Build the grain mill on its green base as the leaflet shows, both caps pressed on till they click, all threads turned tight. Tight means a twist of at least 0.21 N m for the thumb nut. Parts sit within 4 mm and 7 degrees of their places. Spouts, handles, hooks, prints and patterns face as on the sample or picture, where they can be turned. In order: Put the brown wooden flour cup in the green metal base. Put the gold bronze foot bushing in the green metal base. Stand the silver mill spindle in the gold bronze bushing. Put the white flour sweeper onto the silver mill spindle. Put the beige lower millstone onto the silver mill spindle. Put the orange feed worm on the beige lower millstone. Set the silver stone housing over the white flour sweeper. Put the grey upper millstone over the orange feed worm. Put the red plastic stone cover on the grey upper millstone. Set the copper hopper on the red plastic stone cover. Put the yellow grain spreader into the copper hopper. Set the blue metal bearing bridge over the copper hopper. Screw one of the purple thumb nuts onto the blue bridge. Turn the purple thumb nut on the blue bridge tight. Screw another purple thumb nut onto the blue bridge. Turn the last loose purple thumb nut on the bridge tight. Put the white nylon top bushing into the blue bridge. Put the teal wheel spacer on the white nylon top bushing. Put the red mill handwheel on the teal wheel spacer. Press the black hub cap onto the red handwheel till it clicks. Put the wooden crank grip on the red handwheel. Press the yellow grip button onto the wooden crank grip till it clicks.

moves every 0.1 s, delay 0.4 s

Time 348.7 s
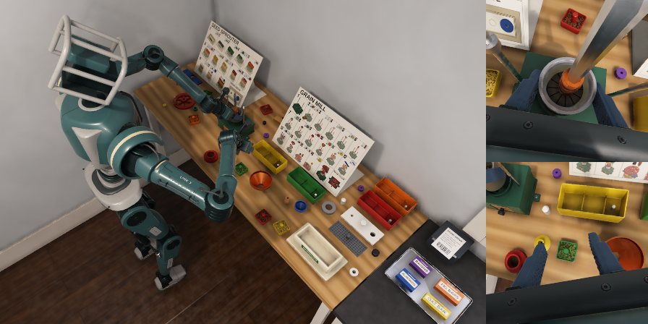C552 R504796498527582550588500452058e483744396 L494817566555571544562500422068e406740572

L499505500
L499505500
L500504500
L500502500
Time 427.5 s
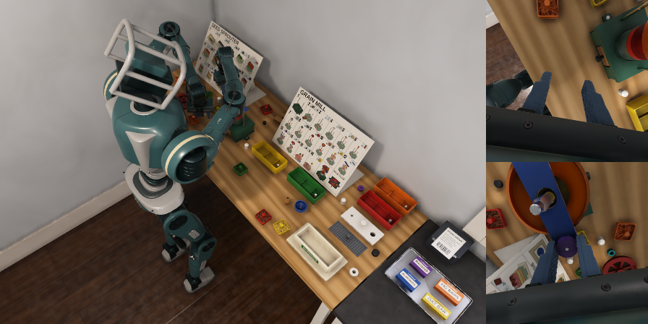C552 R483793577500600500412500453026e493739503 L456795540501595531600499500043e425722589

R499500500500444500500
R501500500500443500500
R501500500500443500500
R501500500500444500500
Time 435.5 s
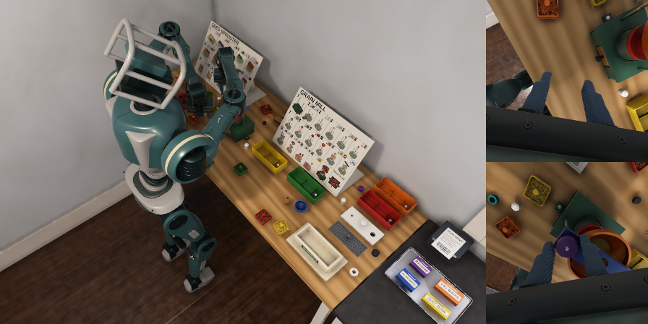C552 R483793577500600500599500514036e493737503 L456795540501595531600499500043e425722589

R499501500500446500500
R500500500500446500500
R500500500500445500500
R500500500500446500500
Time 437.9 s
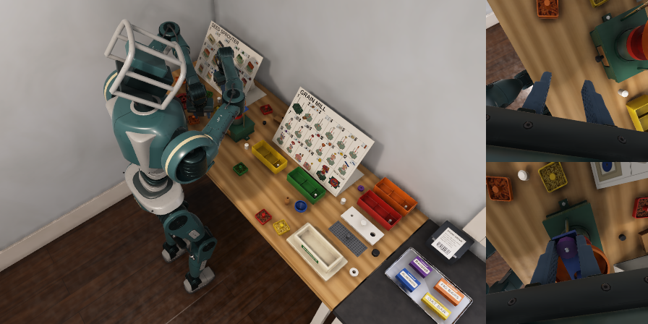C552 R483793578499600500591501542026e493738503 L456795540501595531600499500043e425722589

R499500499500554500500
R499500499500554500500
R499500499500554500500
R499500499500554500500
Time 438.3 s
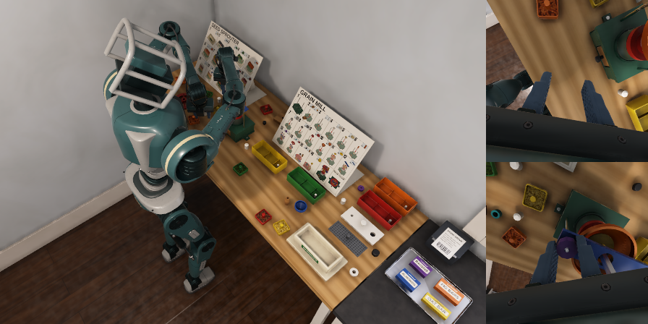C552 R483793578499600500594501467026e493739503 L456795540501595531600499500043e425722589

R498500499500554500500
R498500499500554500500
R498500500500554500500
R498500500500554500500
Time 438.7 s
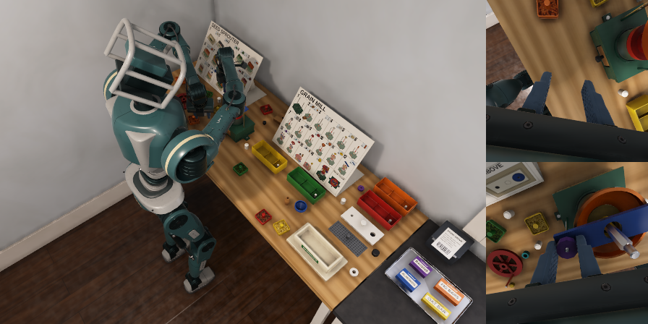C552 R483793577500600500544500410026e493739503 L456795540501595531600499500043e425722589

R498500500501554500500
R498500500501554500500
R500500500500494500500
hold
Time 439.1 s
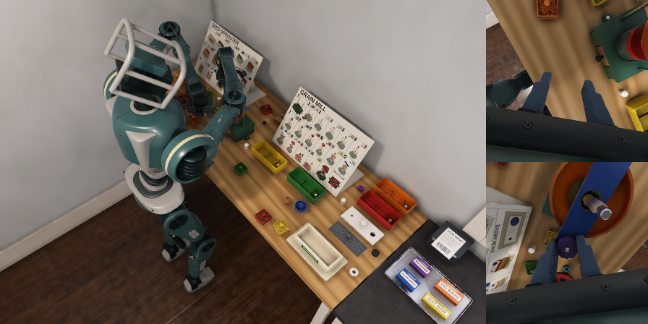C552 R483793577500600500469500405026e493739503 L456795540501595531600499500043e425722589

hold
hold
hold
R500500500500504500500
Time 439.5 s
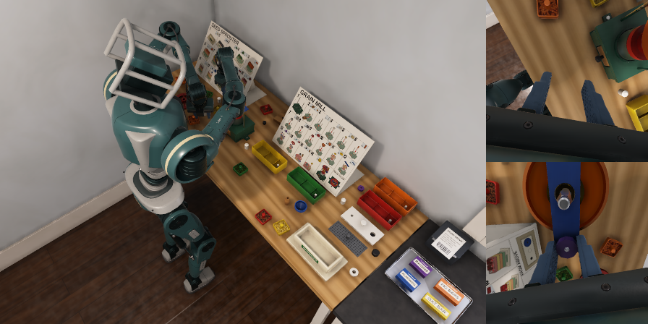C552 R483793577500600500444500417027e493739503 L456795540501595531600499500043e425722589

R500500500500507500500
R500500500500507500500
hold
hold
R500500500500502500510
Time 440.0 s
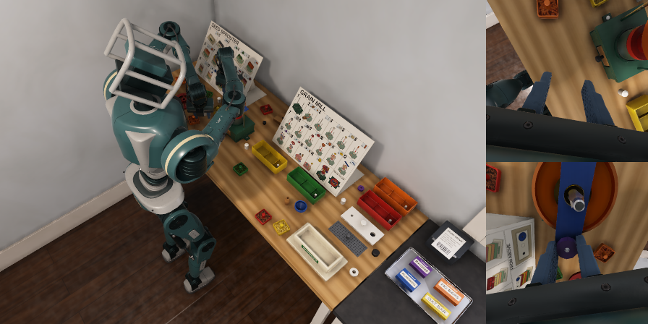C552 R483793577500600500446500416026e493739503 L456795540501595531600499500043e425722589

hold
hold
hold
hold
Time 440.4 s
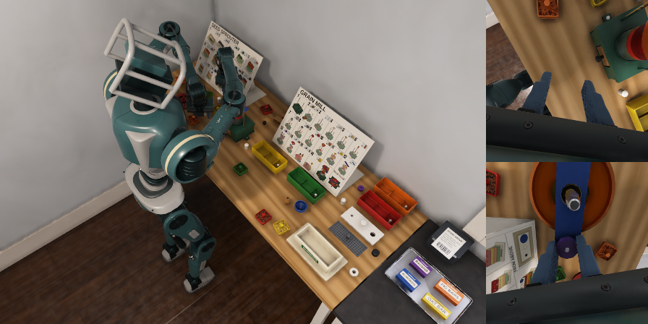C552 R483793577500600500443500418026e493739503 L456795540501595531600499500043e425722589

hold
R500488500 L498494510
R500476500500500500506 L495486522
R502464498500499500500 L492477536
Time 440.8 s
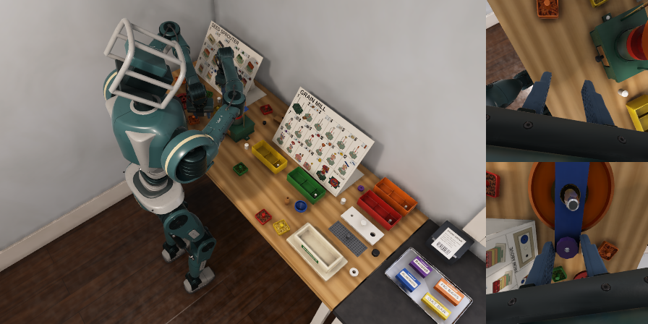C552 R483793577500600500442500418036e493739503 L456795540501595531600499500043e425722589

R506460493500496499500 L489471546
R521470480499485498500 L488467553
R534486468498473497500 L488466555
R544499460498467496500 L489466555
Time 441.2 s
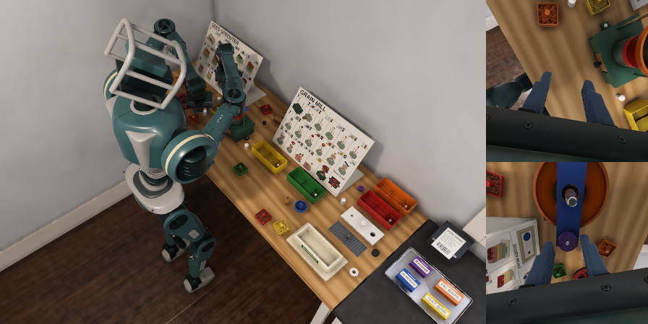C552 R483787577500600500442500418041e493737503 L455791546501595531600499500043e420720591

R546503458499465496500 L489465555e448498499
R546508457500465496500 L488465555e457498496
R545512458501465496500 L488466555
R545517458502465496500 L488467554
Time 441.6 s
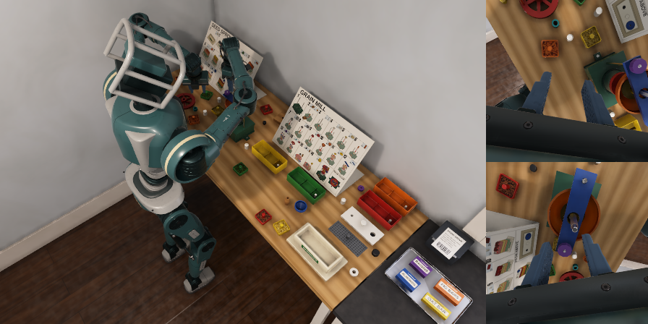C552 R495777566505600499471501404042e509731493 L450776571501595531600499500043e388717597

R545520459502465497500 L489469550
R544521460503465497500 L492475539
R544522460503466497500 L495483527
R544522459504466497500 L498491514
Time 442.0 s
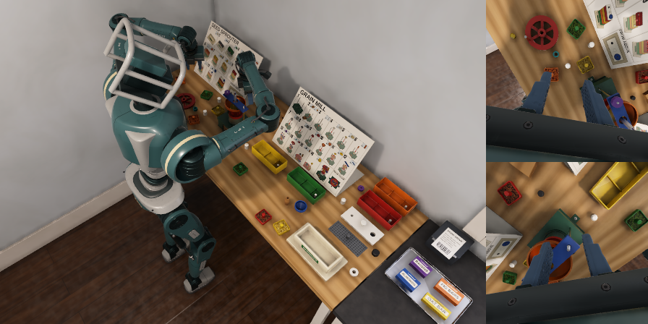C552 R512780550509599504515503401042e523732478 L445763591500595531600499500043e375717596

R543522459503465497500
R543521459503465496500 L500500500
R543521460504465496500
R543522460504465497500
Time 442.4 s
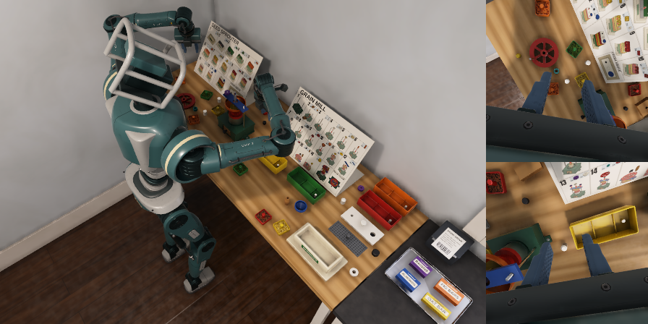C552 R530789533510599514560505420042e535738455 L442754606500595531600500500043e369718595

R543522459503465497500
R541520460503466496500
R538518463503468496500
R530515471503475497500
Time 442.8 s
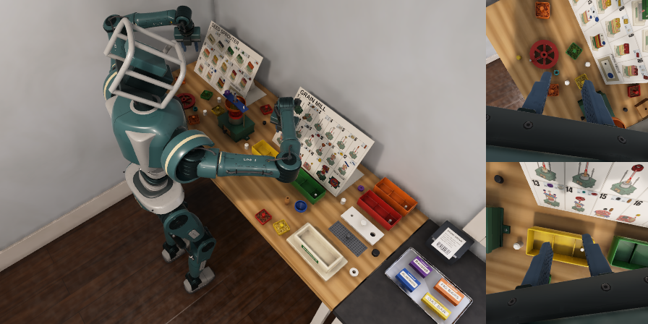C552 R548798516505597524591505459042e538742431 L442754606500595531600500500043e369718595

R520511480502483498500
R510505491501491499500
hold
hold
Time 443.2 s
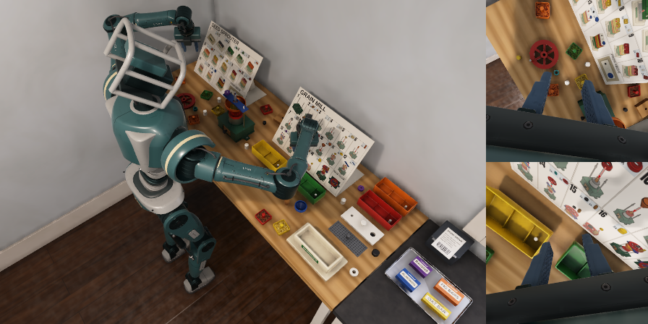C552 R565806500497596529600501505042e536746417 L442754606500595532600500500043e369718595

hold
hold
R500500500
L501500500
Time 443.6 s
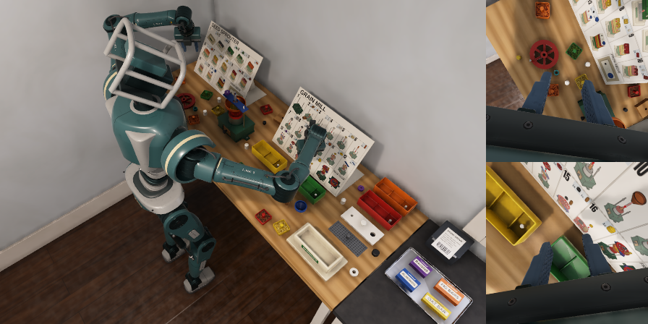C552 R568808497495595530599500516042e535747415 L442754606500595532600500500043e369718595

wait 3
B500499500
B501496500
B502491500
B503485500
B504480500
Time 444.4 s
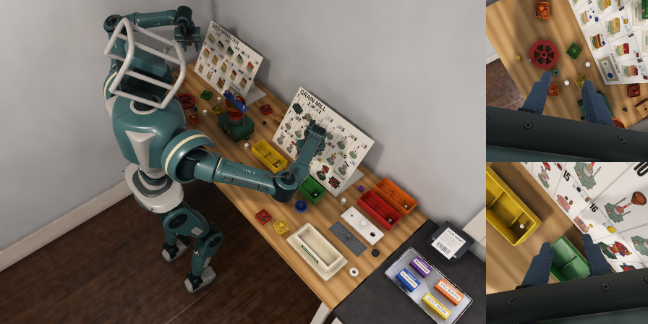C552 R568808497495595530599500516042e535747415 L442754606500595532600500500043e369718595

B506476500
B507473500
B507469500
B507466500
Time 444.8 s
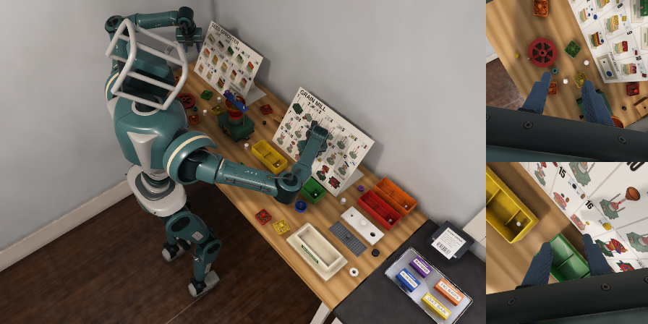C552 R572808494495595530599500516042e539747411 L446754604500595531600500500043e374718591

B508464501
B509463501
B509462500
B509461500
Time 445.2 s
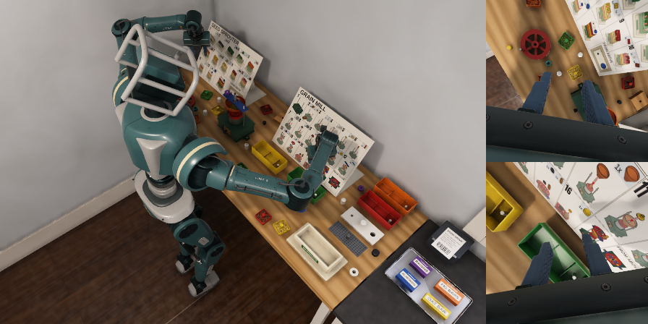C552 R580808488495595530599500516042e547747406 L454754597500595531600500500043e381718586

B509461500
B509462500
B508464500
B508466500
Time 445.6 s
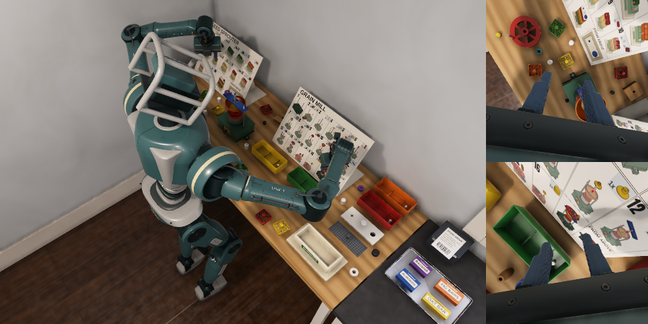C552 R594808477495595530599500516042e562747394 L468754586500595531600500501043e396718573

B507469501
B506472500
B505476500
B504481500
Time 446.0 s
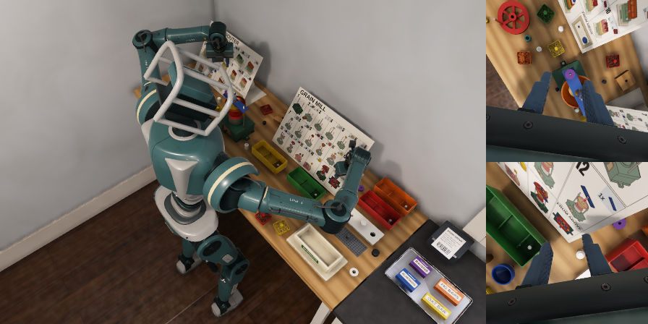C552 R605808468495595530599500516042e572747386 L479754577500595532600500501043e406718566

B504486501
B503490500
hold
hold
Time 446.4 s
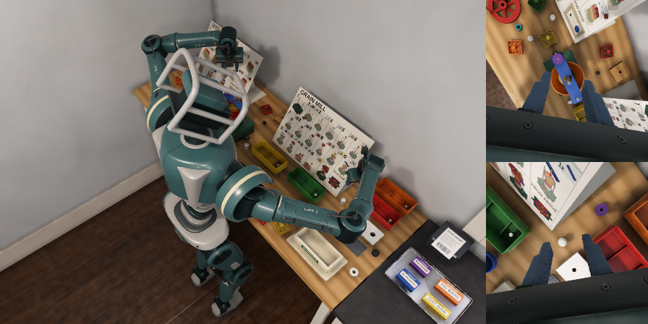C552 R615808460495595530599500516042e582747379 L489754570500595532600500501043e415718558

hold
hold
hold
hold
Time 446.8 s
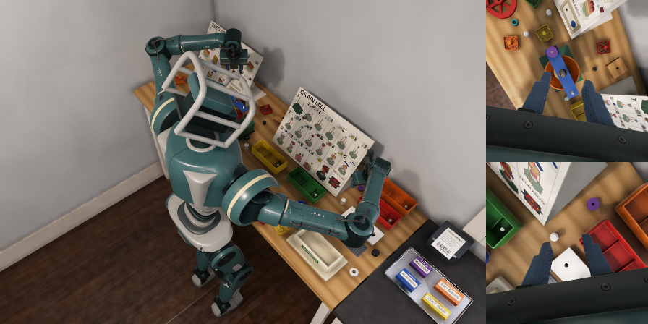C552 R619808458495595530599500516042e585747376 L492754567500595532600500501043e419718555

hold
hold
R504506504
R510512509
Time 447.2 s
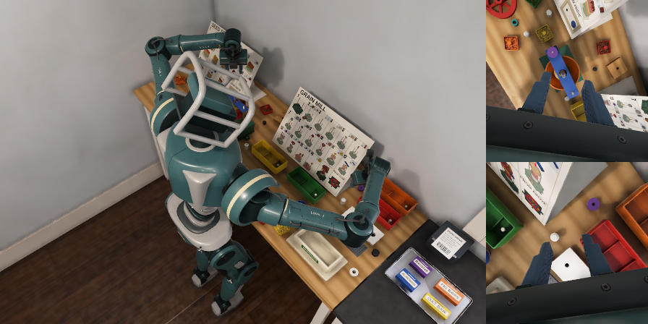C552 R618808458495595530599500516042e585747376 L492754567500595532600500501043e419718556

R516521515
R521527519
R523530521500501500500
R523528521
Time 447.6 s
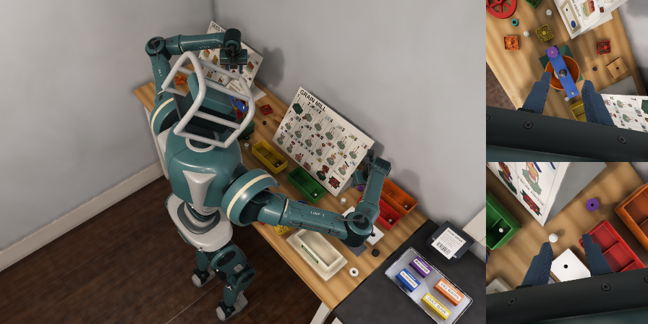C552 R620810459495595530599500516042e586748379 L492754567500595532600500501043e419718556

R518522516
R512515510
R506507505
hold
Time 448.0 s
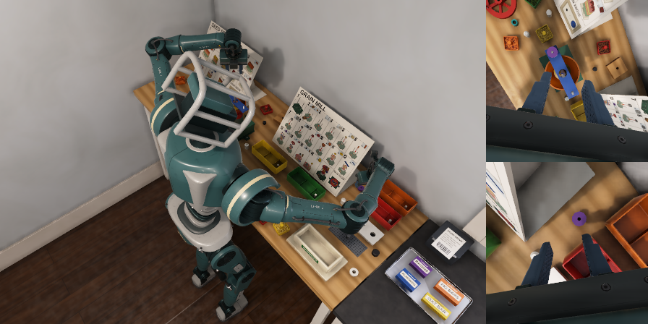C552 R629822468495595530599501515042e586754394 L492754567500595532600500501043e419718555

hold
hold
R500509503
R500519506
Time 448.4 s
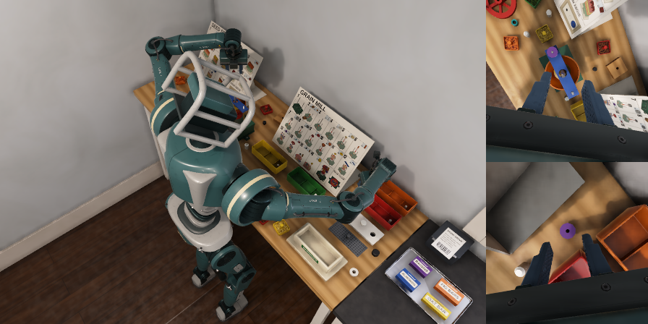C552 R632826470495595530599501515042e585756401 L492754567500595532600500501043e419718555

R499525508
R499524508
R499520507
R499515505
R500508502
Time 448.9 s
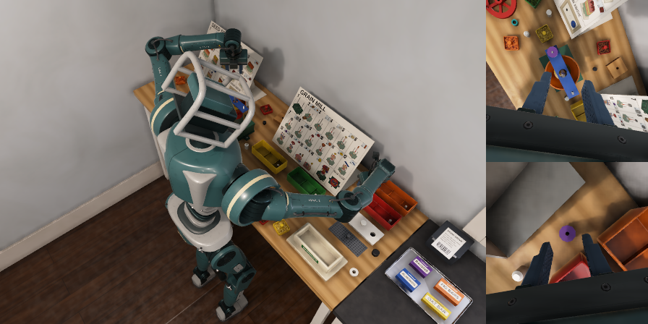C552 R632829472495595530599500515042e584758403 L492754567500595532600500501043e419718555

hold
R500501500
R500500500500500500460
R500500500500500500460
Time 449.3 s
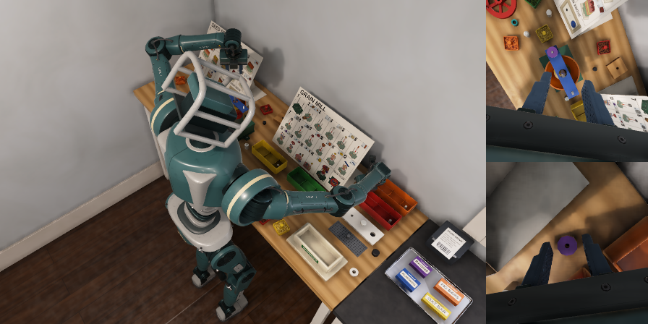C552 R632838474495595530599501515042e581762411 L492754567500595532600500501043e419718555

R500500500500500500462
hold
hold
hold
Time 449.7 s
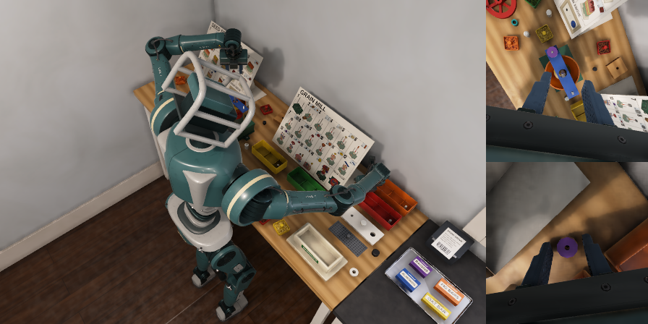C552 R632839474495595530599500515034e581762411 L492754567500595532600500501043e419718555

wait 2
R501489497
R501477493
R499467488
R494465483
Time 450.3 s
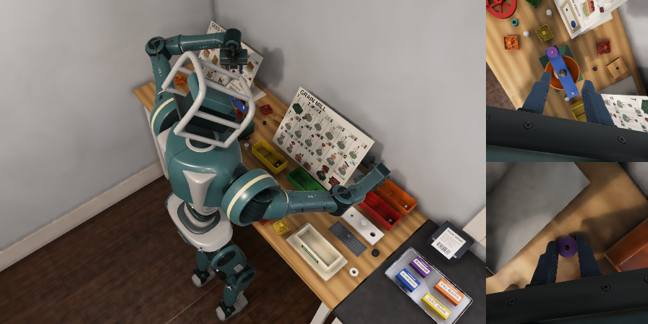C552 R632839474495595530599500515026e581762411 L492754567500595532600500501043e419718555

R484465475
R473467469
R461467470500498501500
R453465477500495501500
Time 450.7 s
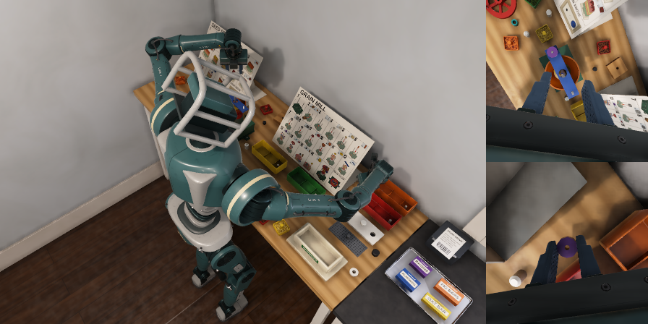C552 R632829471496595530599500515026e584759404 L492754567500595532600500501043e419718556

R447468498500487501500
R445473519499479501500
R445478536499474501500e506494524
R447480543500473501500e507495535
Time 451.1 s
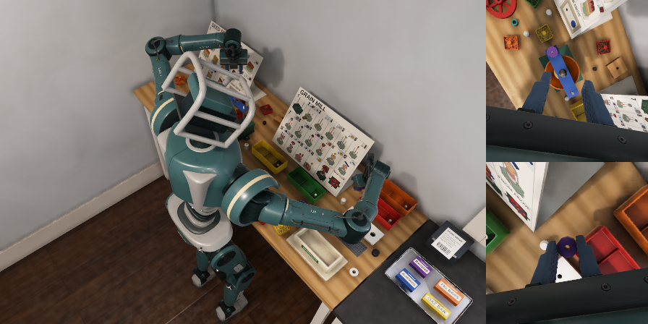C552 R619815459496595530599499516026e585751381 L492754567500595532600500501043e419718555

R449481544500474500500e506495542
R450481544500475500500
R450481543500475500500
R450481543501475501500
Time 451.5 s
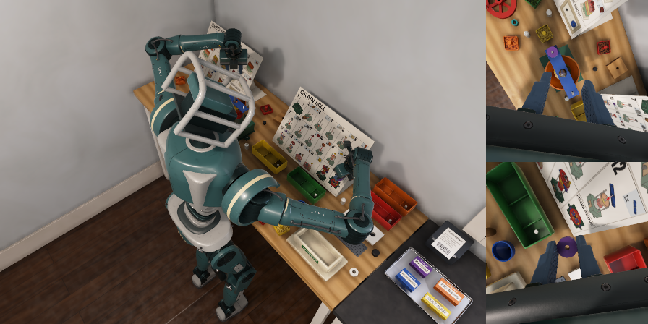C552 R594803470485595526587500549026e587746382 L492754567500595532600500501043e419718556

R451481543501475501500
R450481543500475500500
R450482543500475500500
R451481543501475500500
